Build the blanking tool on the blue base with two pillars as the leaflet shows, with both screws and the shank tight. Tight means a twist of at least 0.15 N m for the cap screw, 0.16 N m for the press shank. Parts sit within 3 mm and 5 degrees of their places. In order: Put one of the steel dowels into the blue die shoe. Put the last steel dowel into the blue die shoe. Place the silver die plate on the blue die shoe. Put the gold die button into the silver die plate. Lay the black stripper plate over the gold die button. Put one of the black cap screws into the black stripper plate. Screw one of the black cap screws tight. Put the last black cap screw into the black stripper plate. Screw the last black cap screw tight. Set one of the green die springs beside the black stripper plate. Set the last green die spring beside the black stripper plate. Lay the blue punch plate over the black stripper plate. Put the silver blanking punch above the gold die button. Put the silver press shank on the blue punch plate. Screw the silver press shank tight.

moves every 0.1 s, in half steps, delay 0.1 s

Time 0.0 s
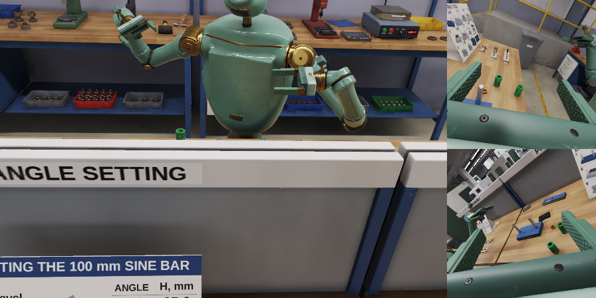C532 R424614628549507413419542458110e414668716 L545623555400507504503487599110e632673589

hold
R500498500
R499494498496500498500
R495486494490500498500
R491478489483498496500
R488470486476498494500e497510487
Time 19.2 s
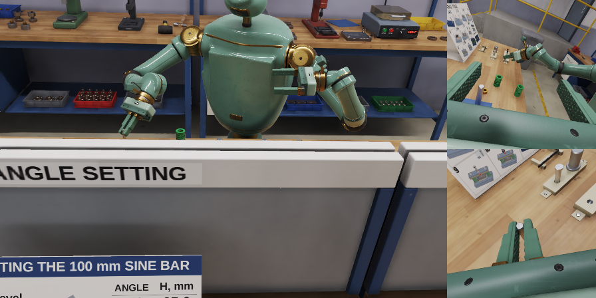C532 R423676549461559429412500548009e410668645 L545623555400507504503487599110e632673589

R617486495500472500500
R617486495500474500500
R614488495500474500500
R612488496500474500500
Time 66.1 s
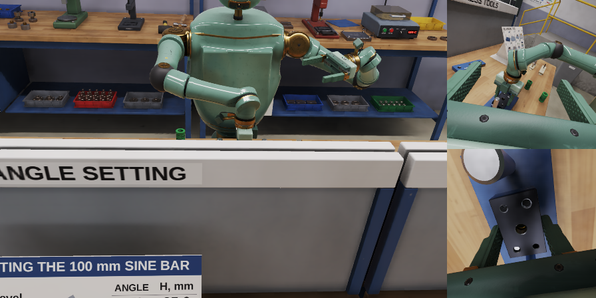C532 R522691538500600500495500600056e454627560 L577615558409507459459486590110e648650638

hold
R500496500
hold
hold
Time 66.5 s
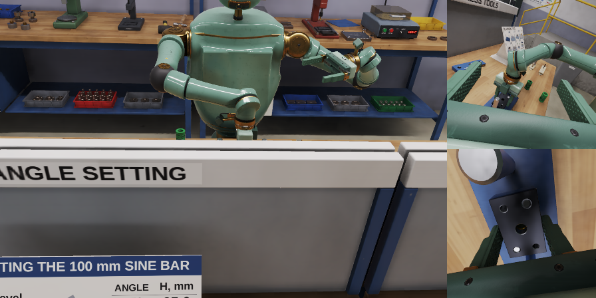C532 R522691538500600501495499600056e454627560 L577615558409507459459486590110e648650638

hold
R500498503500500500510
R500498503500500500509
hold
hold
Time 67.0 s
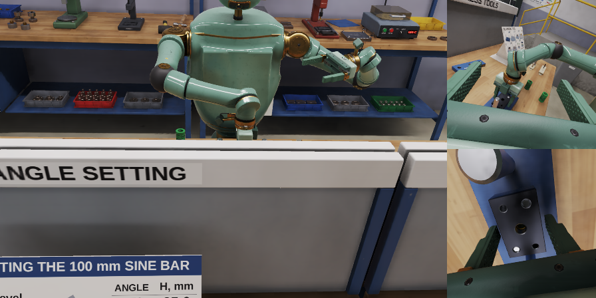C532 R522691538500600501495499600065e454626560 L577615558409507459459486590110e648650638

hold
R500494500
R498484501
R483466501498502501500
R462452501500504500500
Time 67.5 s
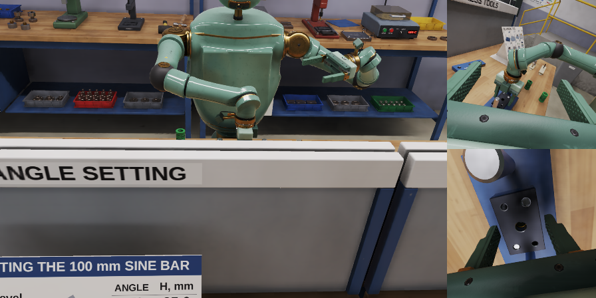C532 R521687538499600500496500600065e453624560 L577615558409507459459486590110e648650638

R433460502500506500500
R409480504500508500500
R395494503500510500500
R393498504503512500493
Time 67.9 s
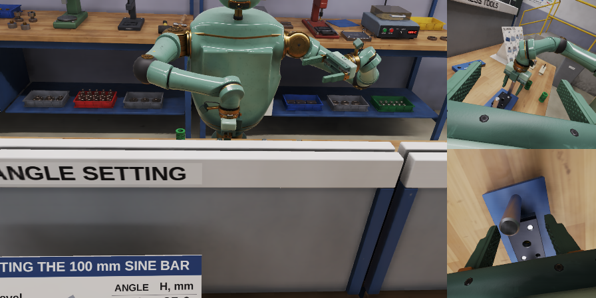C532 R503681538500600499502501600065e435620562 L577615558409507459459486590110e648650638

R393498504503510500500
R393500504501510502493
R392500503501510502500
R390498504501510502493
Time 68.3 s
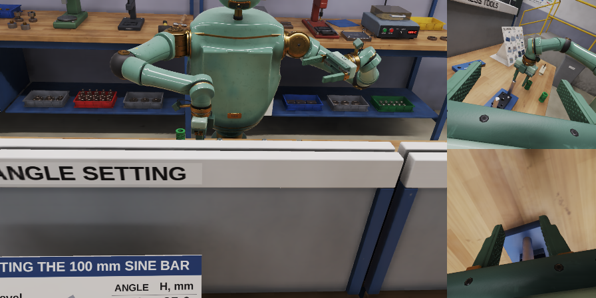C532 R480681539500600500509500600051e416620570 L577615558409507459459486590110e648650638

R390498504500510500500
R392498503500512500493
R392500503501512502500
R395500503501510502500
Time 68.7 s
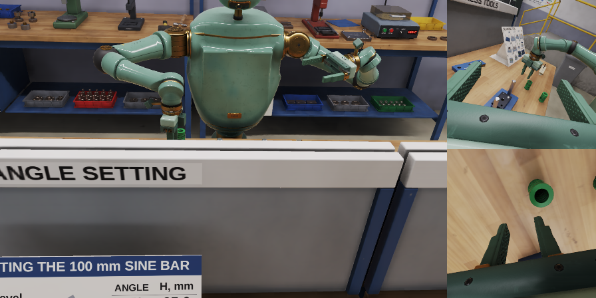C532 R457681539500600500518500598037e400620583 L577615559409507459459486590110e648650638

R392498503501510502500
R393498504501510502500
R393498504500510500500
R392498503500510500500
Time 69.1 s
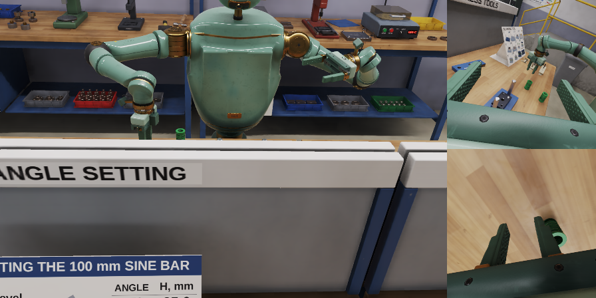C532 R434681540500600500525500597037e389621597 L577615558409507459459486590110e648650638

R395498503498510501500
R395498503500510503500
R393498501501512502500
R393498501500510500500
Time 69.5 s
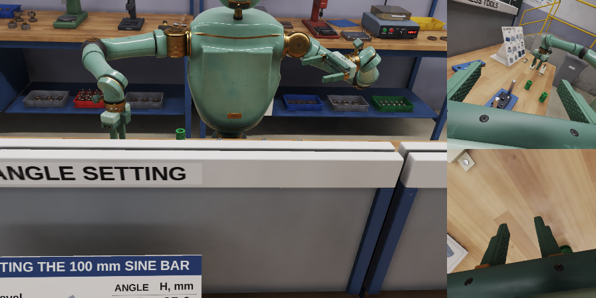C532 R413680540500600500531500595037e384621605 L577615559409507459459486590110e648650638

R395498503498510501500
R393498504498510501500
R393498504500510500500
R395498506501510502500
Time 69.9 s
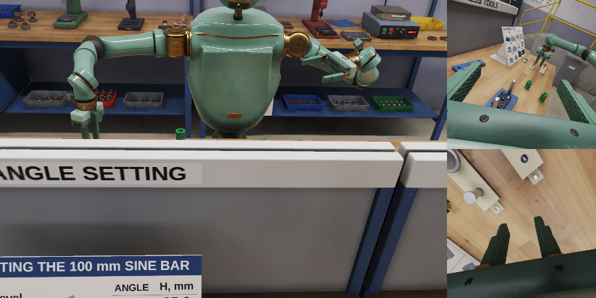C532 R387680541501600500539500592037e381622613 L577615559409507459459486590110e648650638

R395500513500508503500
R396500520498506501500
R398502529498504501500
R403506538
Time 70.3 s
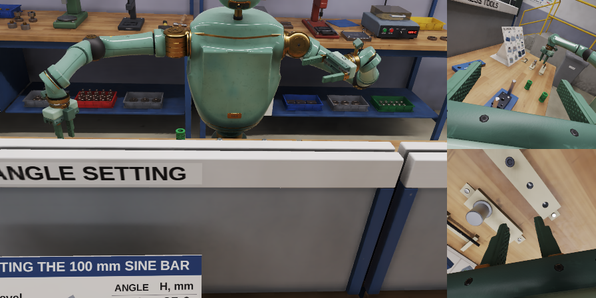C532 R365680545500600500543500590037e380622616 L577615559409507459459486590110e648650638

R425516535
R448524526
R472520513
R490508503
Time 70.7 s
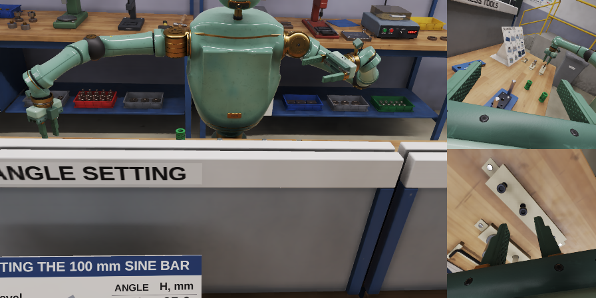C532 R352684551500600500544500590037e380622618 L577615559409507459459486590110e648650638

R498502501
R501500502500502500500
hold
hold
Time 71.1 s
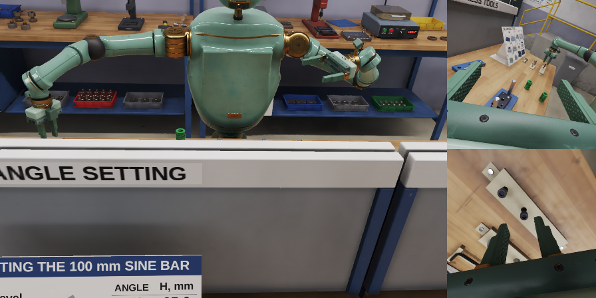C532 R352685551500600500544500590037e380622618 L577615559409507459459486590110e648650638

R500510503
R498524510
R498532510
R500528506
